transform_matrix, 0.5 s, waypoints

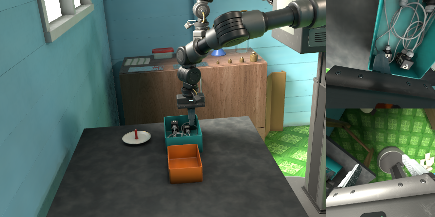R 470 -170 253, 0 0 -100, -52 -86 0, 110. L 573 184 55, -1 0 -100, 100 -2 -1, 0. Base. Camera 702 1538 685, -1 -92 -38, -100 4 -8
right matrix: 0.856 -0.518 0.001 0.470 -0.518 -0.856 -0.001 -0.170 0.001 0.000 -1.000 0.253; gripper: 0.110
left matrix: 0.017 1.000 -0.007 0.573 1.000 -0.017 0.000 0.184 0.000 -0.007 -1.000 0.055; gripper: 0.000
base: 0.000 0.000 0.000

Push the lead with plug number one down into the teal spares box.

left matrix: 0.017 1.000 -0.004 0.575 1.000 -0.017 0.001 0.184 0.001 -0.004 -1.000 0.106
